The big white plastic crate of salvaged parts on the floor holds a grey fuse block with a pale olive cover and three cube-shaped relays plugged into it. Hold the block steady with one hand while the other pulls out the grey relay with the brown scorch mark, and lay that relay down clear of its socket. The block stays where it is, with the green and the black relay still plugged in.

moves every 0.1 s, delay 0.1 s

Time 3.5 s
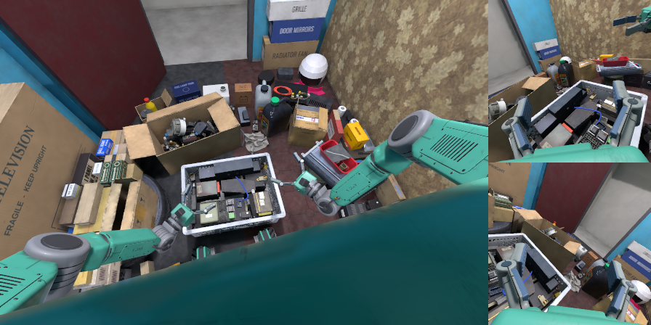C561 R534671342432512573569478569116e596585314 L454689319559510580580498441116e399605253 E485561

R492505499480507506500 L499497497493502505500
R492506499478507506497 L499497497492502506495
R492506499477507505494 L498496497492503506489
R491505498477506505500 L499496496491503506500
R490506497477505506497 L498497496491503507493
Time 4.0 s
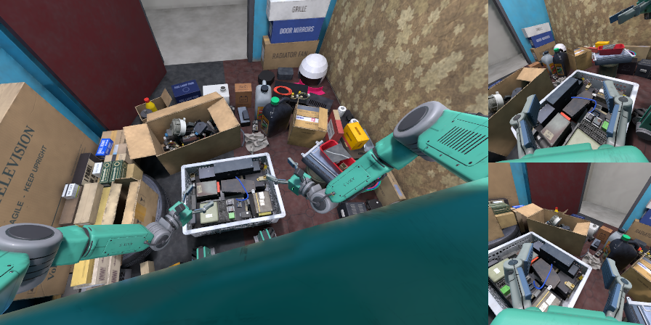C561 R530675342439535571578513561104e598580316 L453688318560528575578498438098e388597257 E485561

R488506498477504506500 L499497497491503507500
R487506497476502505495 L498496497491503507491
R487505496476501505500 L498496496491503507500
R486505495476500505495 L499496496491503506486
R483505495477498504500 L499497496491503506500
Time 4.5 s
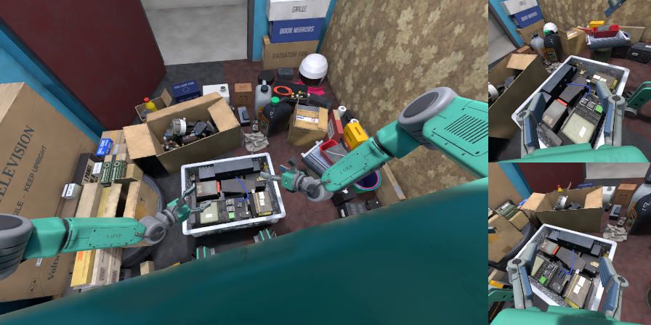C561 R524679340438555556578543546093e598576319 L452687316559546566576497435078e381591259 E485561

R480505494477495504493 L498497497491503506482
R476505491477492502500 L498496497492502506500
R475505489478490500490 L499497497494502504481
R478503490484491499500 L500498497496501502500
R483502491489492497500 L499498498498501501500
